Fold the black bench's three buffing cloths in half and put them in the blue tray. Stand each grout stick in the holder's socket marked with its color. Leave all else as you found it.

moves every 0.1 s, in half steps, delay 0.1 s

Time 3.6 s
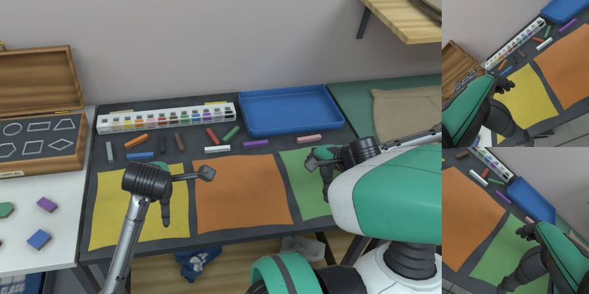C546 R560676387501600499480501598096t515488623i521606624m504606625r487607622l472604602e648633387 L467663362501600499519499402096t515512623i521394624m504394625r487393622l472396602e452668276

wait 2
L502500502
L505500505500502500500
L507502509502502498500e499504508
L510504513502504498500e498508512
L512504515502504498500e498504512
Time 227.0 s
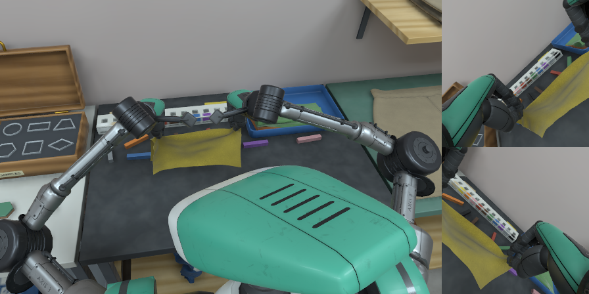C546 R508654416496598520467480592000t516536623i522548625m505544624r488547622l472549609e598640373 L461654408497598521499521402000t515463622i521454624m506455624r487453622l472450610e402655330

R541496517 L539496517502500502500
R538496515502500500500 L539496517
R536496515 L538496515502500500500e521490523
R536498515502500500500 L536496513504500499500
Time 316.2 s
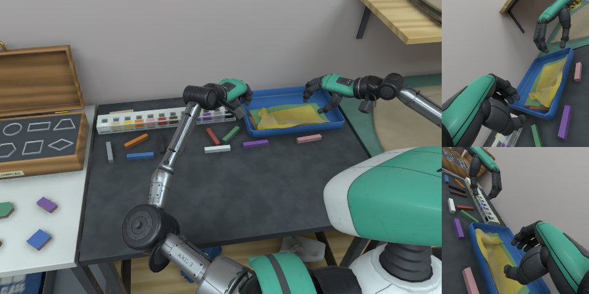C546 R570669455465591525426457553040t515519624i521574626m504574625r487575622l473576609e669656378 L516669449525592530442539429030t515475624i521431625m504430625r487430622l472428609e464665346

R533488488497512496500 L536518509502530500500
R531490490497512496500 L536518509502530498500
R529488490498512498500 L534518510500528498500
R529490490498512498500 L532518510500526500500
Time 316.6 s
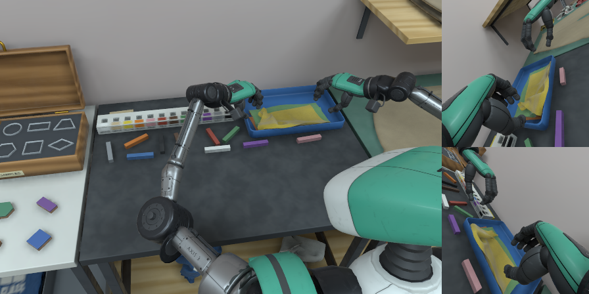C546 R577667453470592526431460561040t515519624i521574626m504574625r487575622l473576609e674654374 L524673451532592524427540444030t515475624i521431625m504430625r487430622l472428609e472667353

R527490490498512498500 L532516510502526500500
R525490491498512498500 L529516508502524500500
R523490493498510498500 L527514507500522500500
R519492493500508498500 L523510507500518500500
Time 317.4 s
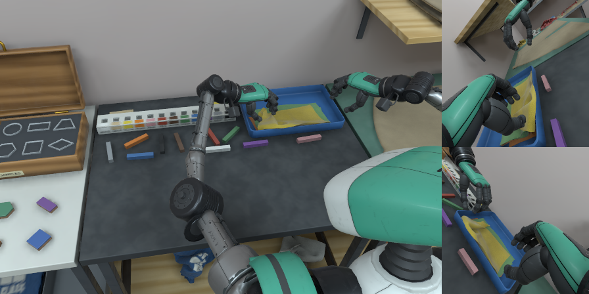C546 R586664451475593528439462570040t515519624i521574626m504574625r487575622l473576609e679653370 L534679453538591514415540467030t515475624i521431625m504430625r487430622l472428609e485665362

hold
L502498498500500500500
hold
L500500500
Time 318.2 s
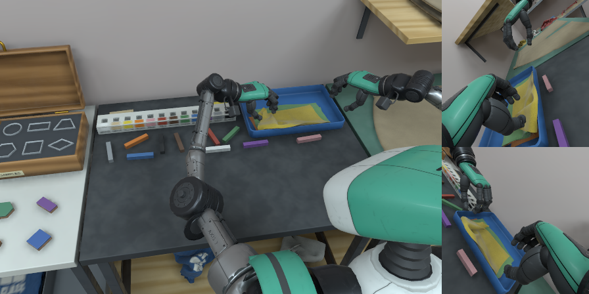C546 R586663452475592529439462569040t515519624i521574626m504574625r487575622l473576609e678653372 L534678455538591515415541468030t515475624i521431625m504430625r487430622l472428609e485665364

B525500500
B524500500
B520500500
B514500500
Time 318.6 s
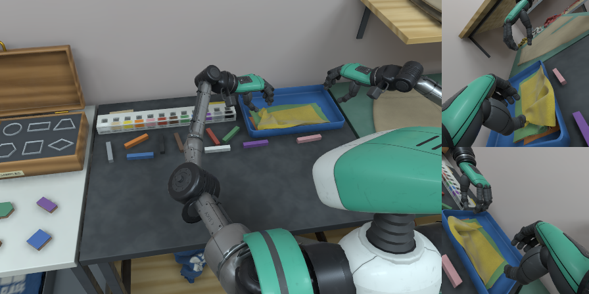C546 R584664464475593528439462570040t515519624i521574626m504574625r487575622l473576609e676653385 L531679467538591514415541467030t515475624i521431625m504430625r487430622l472428609e483665376

hold
hold
hold
hold
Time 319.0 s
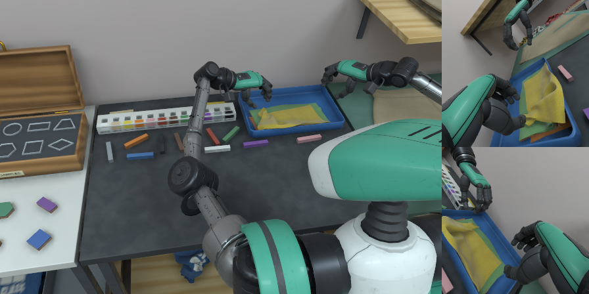C546 R583663466475593528439462570040t515519624i521574626m504574625r487575622l473576609e676653386 L531679469538591515415541467030t515475624i521431625m504430625r487430622l472428609e482665378

hold
L500506502499500504500t500499500i500501500m500501500r500501500l500501500
R500496498 L502510502497500506500t500496500
L504514503497500508500t500499500
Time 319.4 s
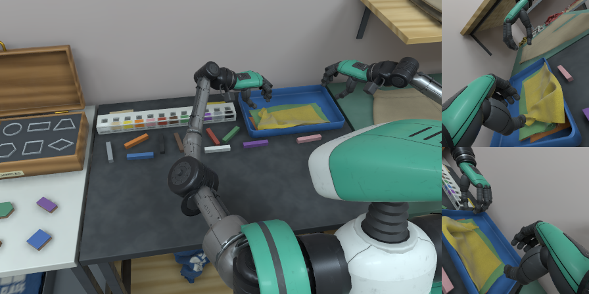C546 R583664467475593528439462570040t515519624i521574626m504574625r487575622l473576609e676653386 L531680470537592514414539467030t515475624i521431625m504430625r487431622l472428609e483665378

L505520505497500510500t500501500
L505522507496500513500
R500500500 L505524507496500513500
L505524507496500513500
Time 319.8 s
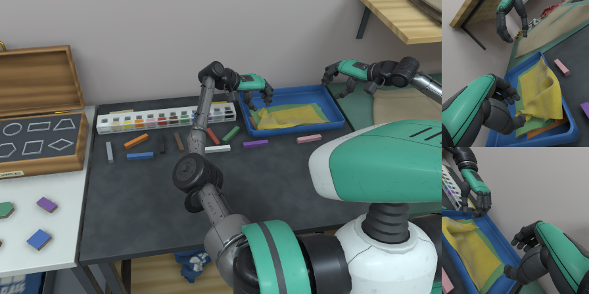C546 R583663466475593528439462570040t515519624i521574626m504574625r487575622l473576609e676653386 L532685471529595511411531466028t515475624i521431625m504431625r487431622l472429609e487663380

L507524505496500513500
L505520505495500511500
L503518504497500508500
L502514502
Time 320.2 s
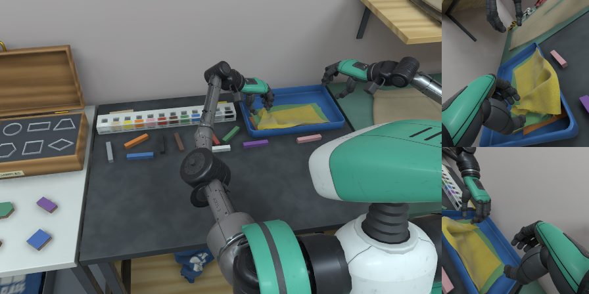C546 R583663466475593528439462570040t515519624i521574626m504574625r487575622l473576609e676653386 L533689472522597508409523465029t515475624i521431625m504431625r487431622l472429609e490662382

L502512500
L502510500
L502510500
L502508500
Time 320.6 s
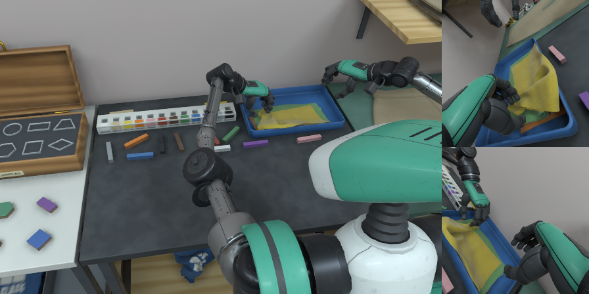C546 R583663466475593528439462570040t515519624i521574626m504574625r487575622l473576609e676653386 L533692472519598507409521465029t515475624i521431625m504431625r487431622l472429609e491663382

L500506500
L500506500
L502506500
hold
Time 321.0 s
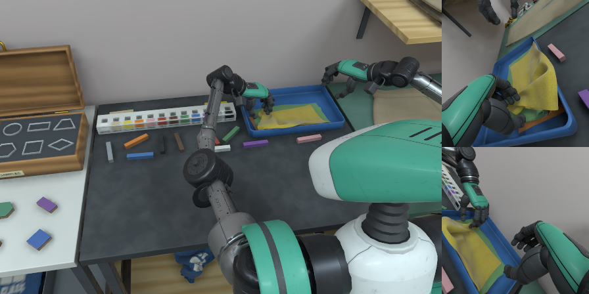C546 R583663466475593528439462570040t515519624i521574626m504574625r487575622l473576609e676653386 L533694472519598507409521465029t515475624i521431625m504431625r487431622l472429609e491664382

Lt500498500i500502500m500503500r500503500l500503500
L502500500t500496500i500504500m500505500r500505500l500505500
L504500501t500496500i500504500m500505500r500505500l500505500
L504498501t500496500i500504500m500505500r500505500l500505500
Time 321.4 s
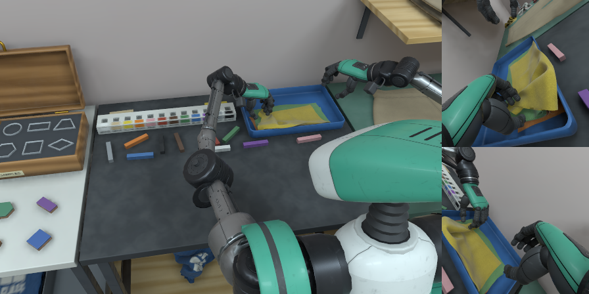C546 R583663466475593528439462570040t515519624i521574626m504574625r487575622l473576609e676653386 L533695473520598507409521465025t515473624i521433625m504434625r487434622l472431609e491664382

L506498501t500496500i500504500m500505500r500505500l500505500
L506500501t500496500i500504500m500505500r500505500l500504500
L506500501t500496500i500505500m500505500r500506500l500504500
L506498501t500496500i500505500m500505500r500506500l500504500
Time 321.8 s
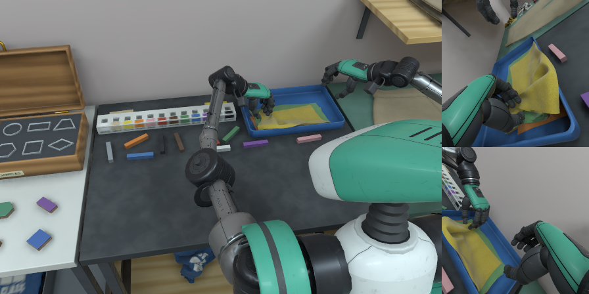C546 R583663466475593528439462570040t515519624i521574626m504574625r487575622l473576609e676653386 L535695473520598507409521465013t515468624i521439625m504441625r487441622l472438609e493663383

L506498501t500496500i500505500m500505500r500506500l500504500
L506498501t500495500i500505500m500505500r500506500l500504500
L504498501t500495500i500505500m500506500r500506500l500505500
Lt500495500i500505500m500506500r500505500l500505500
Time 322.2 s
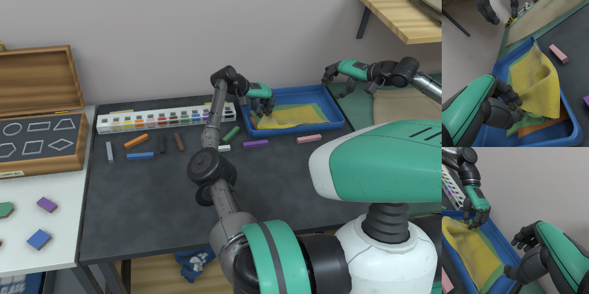C546 R583663466475593528439462570040t515519624i521574626m504574625r487575622l473576609e676653386 L536695473520598507409521465004t515464625i521444626m504446626r487448622l472442609e494663383

Lt500494500i500506500m500506500l501505500
L500500500t500493499i500507498m500504499l501505500
Li500505498
Lt501481493i499510496m501506496
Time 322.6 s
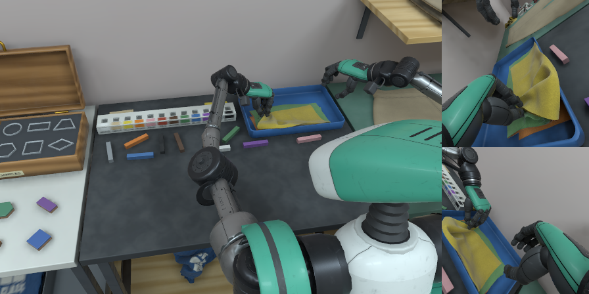C546 R583663466475593528439462570040t515519624i521574626m504574625r487575622l473576609e676653386 L536695474520598507409521465000t515463626i521449626m503451627r487453622l472449609e494663383

Lt503466485i498516493m501509495
Lt505457477i497522489m502512493
Lm502511494
Lt508465480
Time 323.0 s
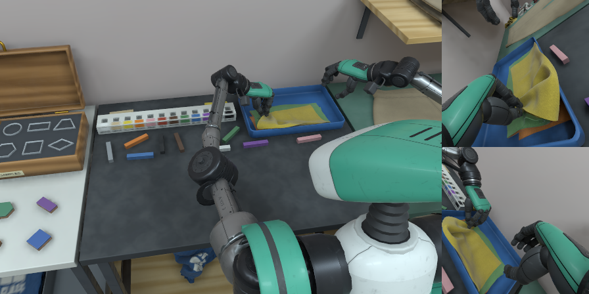C546 R583663466475593528439462570040t515519624i521574626m504574625r487575622l473576609e676653386 L536694474520598507409521465000t512456624i520451625m503456624r487453622l473451609e494663383

hold
hold
hold
L500502498
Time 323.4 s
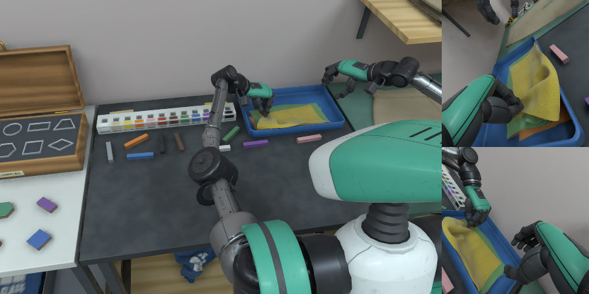C546 R583663466475593528439462570040t515519624i521574626m504574625r487575622l473576609e676653386 L536695474520598507409521465000t513452622i521454624m504454625r487453622l473451609e494663383

hold
L498502500
L496500501500498500500
L496500501
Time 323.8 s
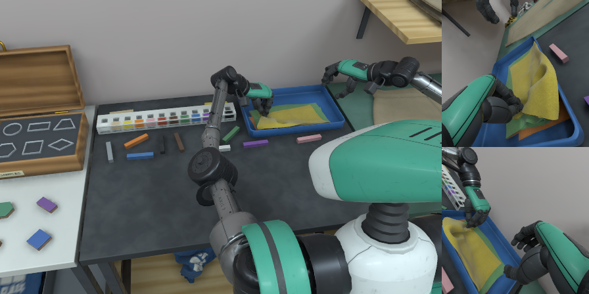C546 R583663466475593528439462570040t515519624i521574626m504574625r487575622l473576609e676653386 L536695474520598507409521465000t513452622i521454624m504454625r487453622l473451609e494663383

L494500501500498498500
L494500501500498498500
L492500501
L492500503502496500500
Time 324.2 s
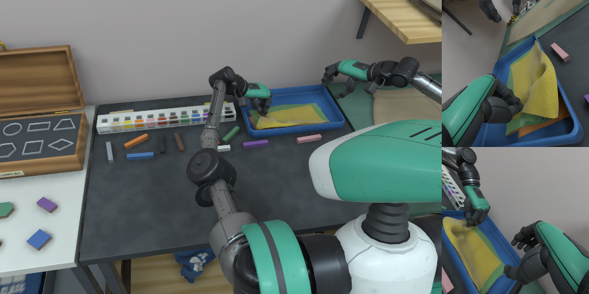C546 R583663466475593528439462570040t515519624i521574626m504574625r487575622l473576609e676653386 L534695474520598508409522463000t513452622i521454624m504454625r487453622l473451609e493664383

L492500503502496498500
L490500501
L490500501500496498500
L492498503
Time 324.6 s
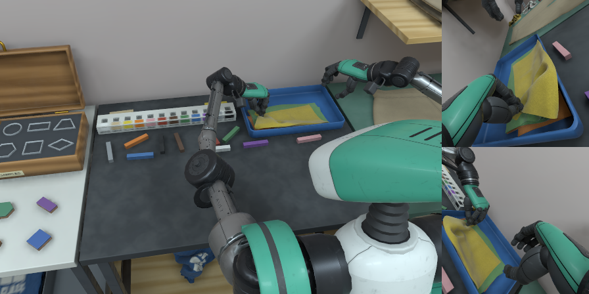C546 R583663466475593528439462570040t515519624i521574626m504574625r487575622l473576609e676653386 L533695474521597509410523462000t513452622i521454624m504454625r487453622l473451609e492664382

L492500503502498500500
L494498503502498500500
L494500501500496498500
L494500501
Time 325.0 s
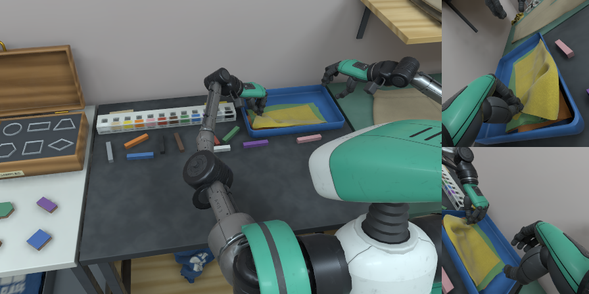C546 R583663466475593528439462570040t515519624i521574626m504574625r487575622l473576609e676653386 L531695475522597510412524460000t513452622i521454624m504454625r487453622l473451609e491665382

hold
hold
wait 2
R495508505t500506500i500493500m500495500r500495500l500496500
R489518509498500498500
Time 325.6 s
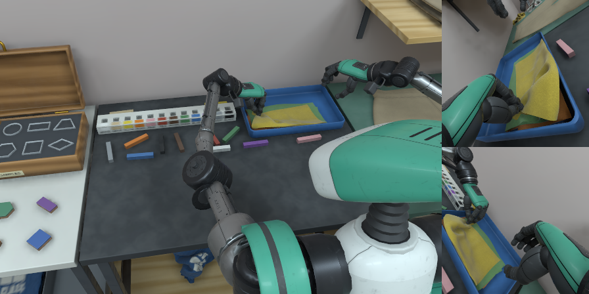C546 R583663466475593528439462570040t515519624i521574626m504574625r487575622l473576609e676653386 L531695475522597510412524459000t513452622i521454624m504454625r487453622l473451609e491665382

R486524514i500493499m500495500r500495500l500496500
R484526516497498496500t500504500i500493499m500495500r500495500l500496500
R482530516497498496500t500504500i500494500m500495500r500495500l500496500
R482532516497500496500t500504500m500495500r500495500l500495500
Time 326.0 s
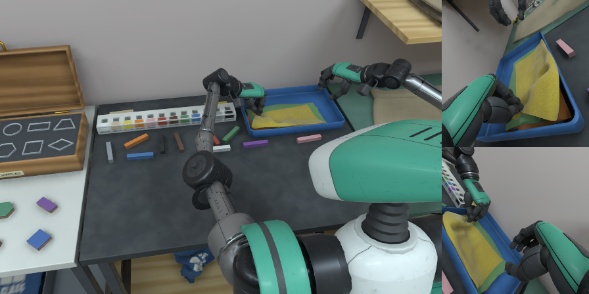C546 R580669470477594526437465570024t515526624i521564625m504567626r487568622l472571609e671655390 L531695475522597510412524459000t513452622i521454624m504454625r487453622l473451609e491665382

R480534519496500497500t500504500i500495500m500494500r500495500l500495500
R478534519496498497500t500504500i500494500m500494500r500495500l500495500
R478536519t500504500i500494500m500494500r500495500l500494500
R480536519498498498500t500504500i500494500m500494500r500494500l500494500
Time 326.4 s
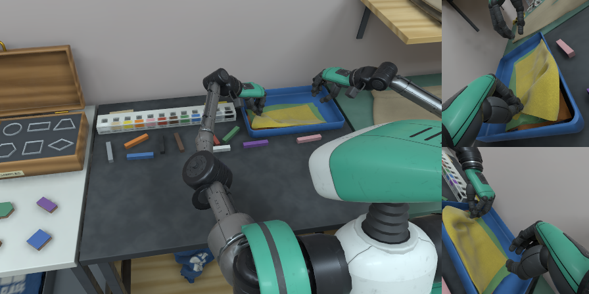C546 R575677473479595523436469570013t515531624i521557626m504560626r487561622l472564610e666657394 L531695475522597510412524459000t513452622i521454624m504454625r487453622l473451609e491665382

R482534518497500496500t500504500i500494500m500494500r500494500l500494500
R482532516497500496500t500504500m500494500r500494500l500494500
R484530514t500505500m500495499r500494500l500494500e481502511
R487528512498500498500t500505500
